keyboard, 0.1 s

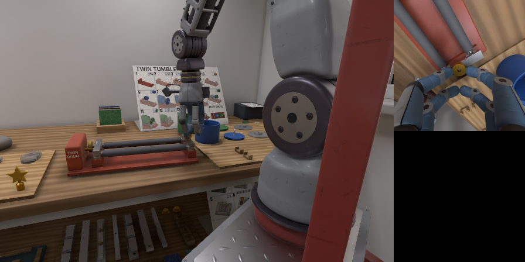R -4 206 691, 7 100 -2, 23 0 97, 22, tips 18 -18 146, 18 19 146, -18 7 142, -18 -7 142. Base. Camera 290, 1 28 96, 100 -3 0

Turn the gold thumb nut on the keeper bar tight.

> d1 r7 z14 thumb 1 -5 1 index 0 5 1 middle 0 9 3 ring 0 -9 3
